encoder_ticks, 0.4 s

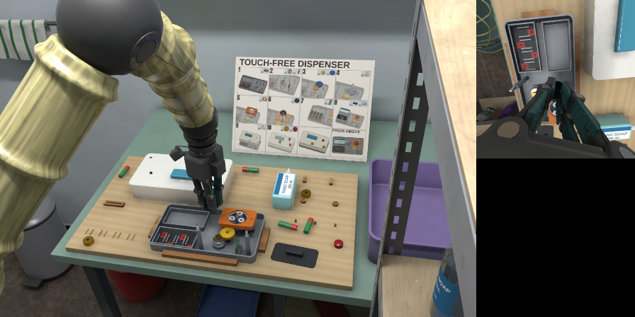R joints 159 37 -16 113 -42 -42 -56, 588 -556 122, 0 1 -100, 85 -53 0, 13. Torso joints 596. Base. Camera -253 -736 866, 80 10 -59, 6 -99 -8
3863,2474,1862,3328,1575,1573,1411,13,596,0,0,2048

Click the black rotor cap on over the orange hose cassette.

3876,2513,1817,3280,1569,1551,1383,0,597,0,0,2048
